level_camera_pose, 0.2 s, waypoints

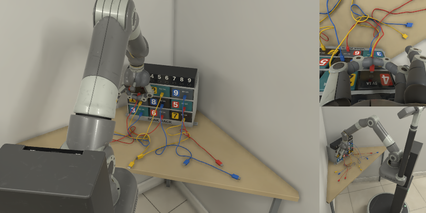R -107 783 1142, -4 99 15, -98 -7 18, 0, tips 0 -11 158, 30 95 176, 0 8 160, -30 103 173. Base. Camera 955, 0 59 81, 100 1 0
R473696536496599515402493518000t500500500i500500500m500500500r500500500 B500500500

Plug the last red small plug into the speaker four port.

R473696535496599515402493518000t500522483m500466471r500505497
